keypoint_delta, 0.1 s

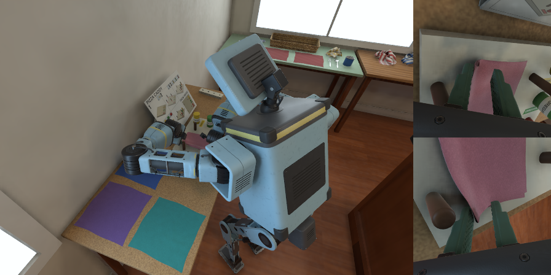R 95 892 829, 16 88 46, 28 -48 83, 24. L -120 894 904, 15 88 45, 29 -48 83, 24. Base. Camera 1749, 2 69 72, 100 -3 0

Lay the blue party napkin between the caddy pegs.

R500490493501500501500500501 L496490496 B500500500
